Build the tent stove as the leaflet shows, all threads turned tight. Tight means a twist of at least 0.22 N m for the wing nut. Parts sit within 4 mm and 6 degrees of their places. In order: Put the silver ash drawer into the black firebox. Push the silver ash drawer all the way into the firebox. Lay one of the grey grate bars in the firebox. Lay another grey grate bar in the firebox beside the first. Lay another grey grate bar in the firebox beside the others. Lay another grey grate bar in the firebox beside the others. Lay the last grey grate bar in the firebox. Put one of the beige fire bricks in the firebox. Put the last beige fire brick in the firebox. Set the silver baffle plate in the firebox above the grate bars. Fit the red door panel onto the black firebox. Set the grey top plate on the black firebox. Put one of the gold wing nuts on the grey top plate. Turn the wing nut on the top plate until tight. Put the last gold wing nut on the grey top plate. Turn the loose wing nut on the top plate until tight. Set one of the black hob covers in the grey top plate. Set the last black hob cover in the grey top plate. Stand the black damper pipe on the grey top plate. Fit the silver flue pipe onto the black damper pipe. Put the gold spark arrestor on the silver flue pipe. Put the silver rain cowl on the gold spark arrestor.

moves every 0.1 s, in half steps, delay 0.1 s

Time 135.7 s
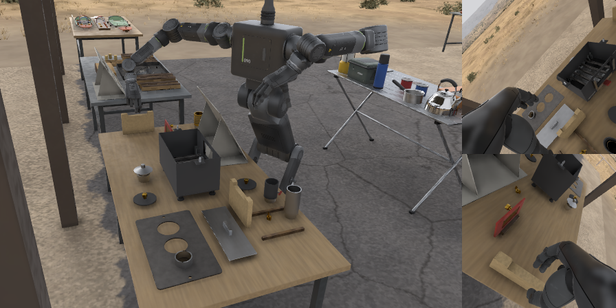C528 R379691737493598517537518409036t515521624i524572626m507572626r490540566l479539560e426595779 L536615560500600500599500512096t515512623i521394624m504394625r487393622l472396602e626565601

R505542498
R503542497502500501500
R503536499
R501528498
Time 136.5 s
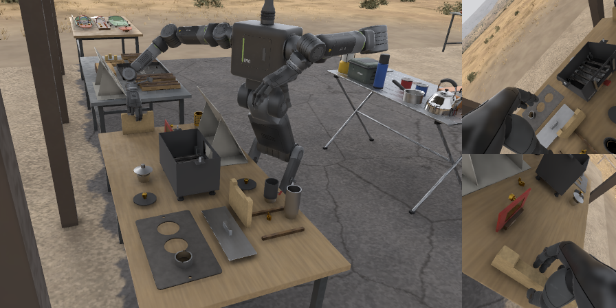C528 R380702737493598518537519409036t515521624i524572626m507572626r490540566l479539560e424601775 L536615560500600500599500512096t515512623i521394624m504394625r487393622l472396602e626565601

Rt500503500i500497500m500496499
Rt500506500i500494500m500494499
hold
Rt500504500i500494500m500495500
Rt500504500i500494500m500496500
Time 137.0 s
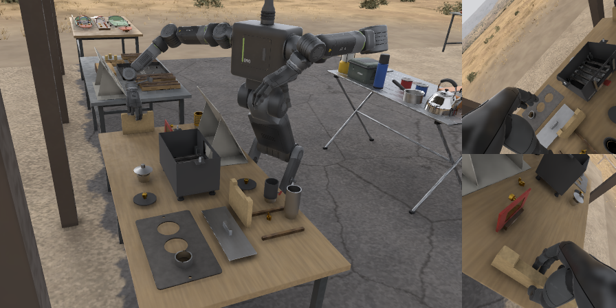C528 R380702737493598518537519409025t515527624i524567626m507567625r490540566l479539560e424601775 L536615560500600500599500512096t515512623i521394624m504394625r487393622l472396602e626565601

Rt500504500i500494500m500496500
Rt500504500i499494500m500496500
Rt500504500i499499499m500496500
Rt500499500m500495500
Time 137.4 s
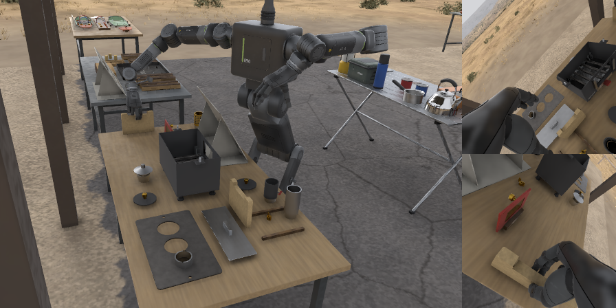C528 R380702737493598518537519409017t515530625i524561626m507562625r490540566l479539560e424601775 L536615560500600500599500512096t515512623i521394624m504394625r487393622l472396602e626565601

Rt500505499i500495499m500499500
Rt501515495i499490498m499495497r500500498l500500498
Rt502524491i498487496m499492495r500500497
Rt503525491i497487495m499490495r500500497l501500497
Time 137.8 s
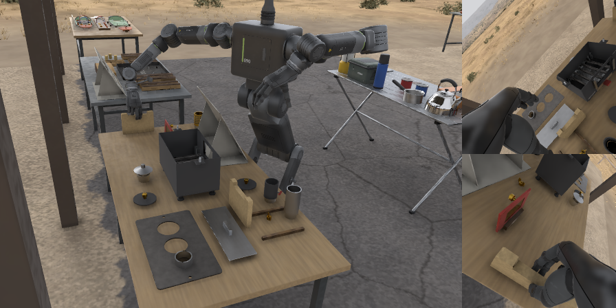C528 R380702737493598518537519409014t515531624i524560626m506560625r490540565l479539558e424601775 L536615560500600500599500512096t515512623i521394624m504394625r487393622l472396602e626565601

R502496501r500500497
R500492500i498486495r500500497l501500497
R500490500r500500497
R501484498r500500497l500500498
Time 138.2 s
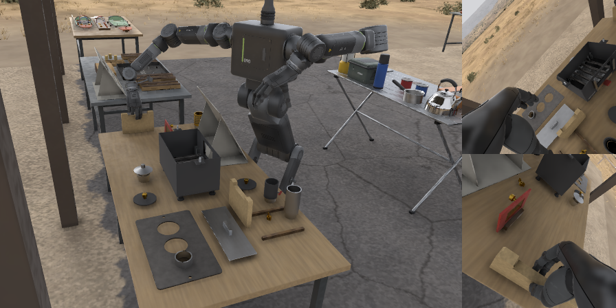C528 R380701737493598518537519409013t515532624i524559626m506560625r490540561l479539555e424601775 L536615560500600500599500512096t515512623i521394624m504394625r487393622l472396602e626565601

R503474499r500501497l500500498
R501464498
R501460498l500501498
R501460498r499501499
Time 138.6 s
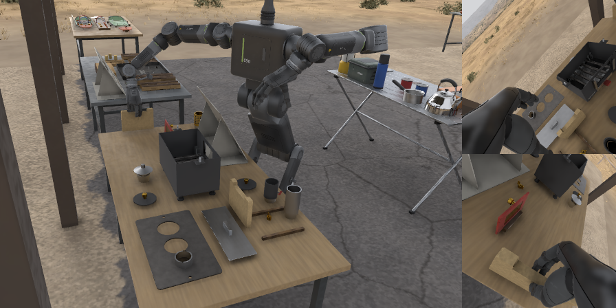C528 R380697737493598518537519409013t515532624i524559626m506560625r491541558l479539553e425599777 L536615560500600500599500512096t515512623i521394624m504394625r487393622l472396602e626565601

R503472499
hold
Rr500501499l500501499
hold
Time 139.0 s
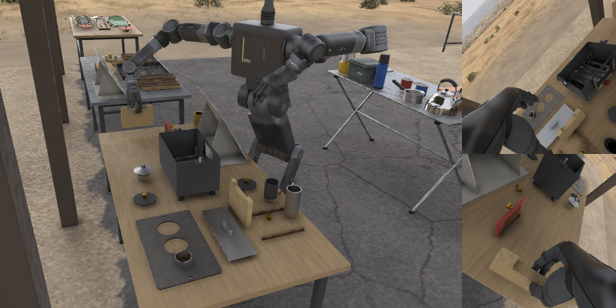C528 R380693737493598518537519409013t515532624i524559626m506560625r490541557l479540552e426596779 L536615560500600500599500512096t515512623i521394624m504394625r487393622l472396602e626565601

hold
B500501497
B498503486
B495507471
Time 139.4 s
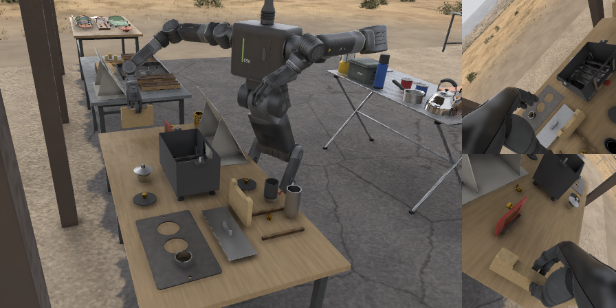C528 R380693738493598518536519409013t515532624i524559626m506560625r490542556l478541551e426596779 L536615560500600500599500511096t515512623i521394624m504394625r487393622l472396602e626565600

B493511456
B491515444
B490517434
R503494499i497485494m500491496r500501499l500501500 B489519427
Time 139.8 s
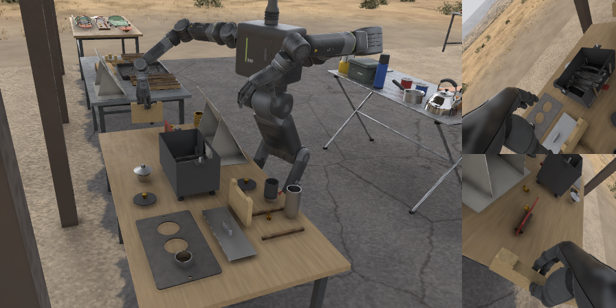C528 R392693758496598519524519405013t515532624i524559626m506560625r490542556l478541551e440596791 L522615561500600500600500498096t515512623i521394624m504394625r487393622l472396602e619565591

B489520425
B489520424
B490518429
B491516435
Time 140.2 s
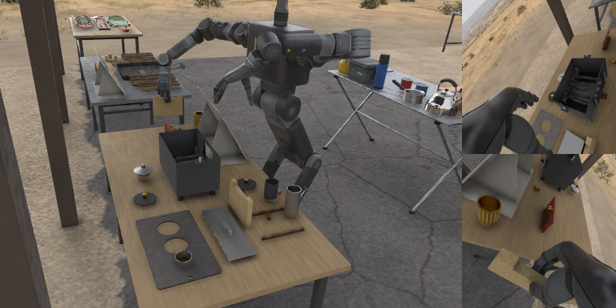C528 R417693787500598519503519402013t515532624i524559626m507560625r490543556l478542551e471596808 L502615566500600500597500476096t515512623i521394624m504394625r487393622l472396602e603565575

B492514444
B493511457
B495507472
B498503487
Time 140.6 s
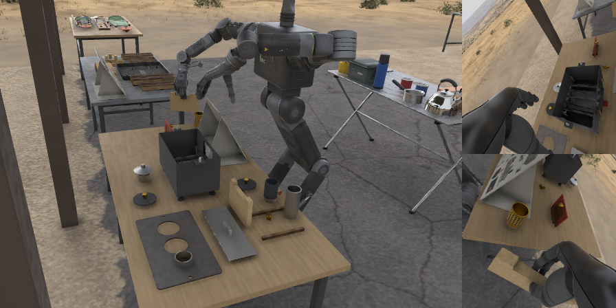C528 R438693803502598519488519403013t515532624i524559626m507560625r490543556l478542551e496596817 L489615572500600500593500462096t515512623i521394624m504394625r487393622l472396602e588565565

hold
hold
hold
Rt505523492
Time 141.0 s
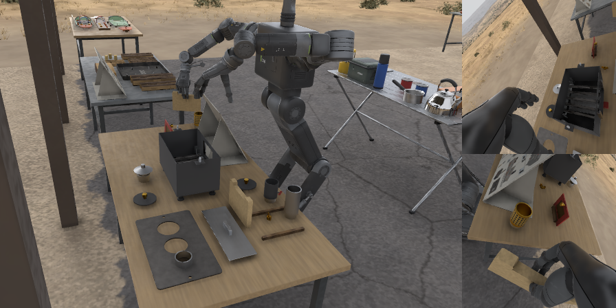C528 R439693804503598519487519403013t515532624i524559626m507560625r490543556l478542551e500596818 L487615573500600500592500461096t515512623i521394624m504394625r487393622l472396602e586565564

hold
hold
R490478464
R480460430
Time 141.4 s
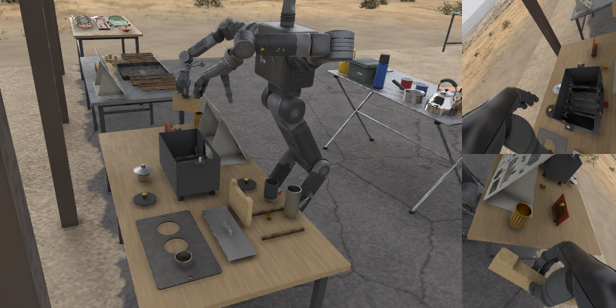C528 R439693804503598519487519403013t515532624i524559626m507560625r490543556l478542551e499596818 L487615573500600500592500461096t515512623i521394624m504394625r487393622l472396602e586565564

R472444401
R476440396498498499500
R478438391
R482440392i496484494
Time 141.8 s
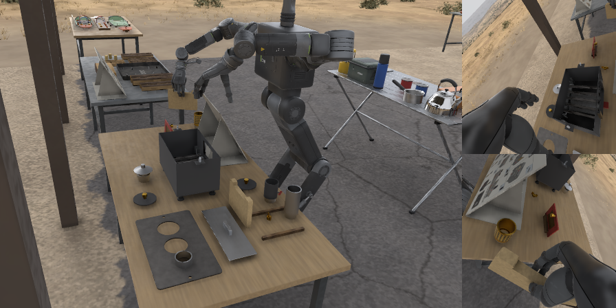C528 R434683786503598518488519403013t515532624i524559626m507560625r490543556l478542551e499595817 L487615573500600500592500461096t515512623i521394624m504394625r487393622l472396602e586565564

R486442392
R491442391499498502500
R495442391497498501500
R498442390
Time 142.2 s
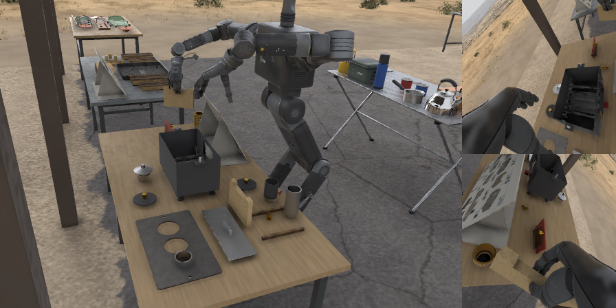C528 R432672765502598518488518402013t516532624i523560626m506560625r490543556l478542551e495597815 L487615573500600500592500461096t515512623i521394624m504394625r487393622l472396602e586565564

R502444389
R504444390
R509446390e457508468
R512448391
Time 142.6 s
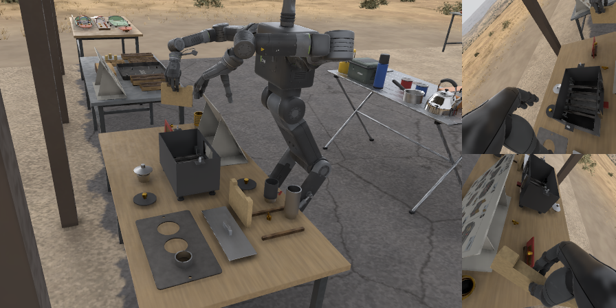C528 R432662744502598517489518402013t516532624i523560626m506560625r490543556l478542551e489600811 L487615573500600500592500461096t515512623i521394624m504394625r487393622l472396602e586565564

R516448386498498499500t503522492i498483493
R520452388
R520454388
R522456388
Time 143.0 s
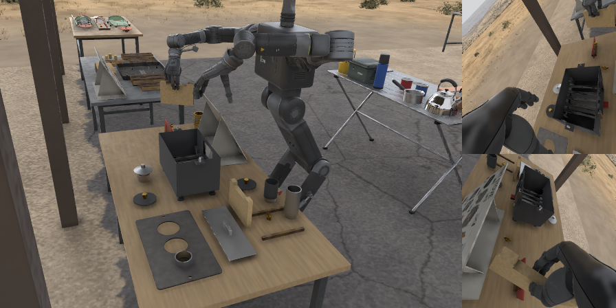C528 R436653722503599517489517402013t515532624i523559626m506560625r490543556l478542551e479602802 L487615573500600500592500461096t515512623i521394624m504394625r487393622l472396602e586565564

R524460387499500502500
R528464389
R529468387e448500420
R530470385498498499500e449494411
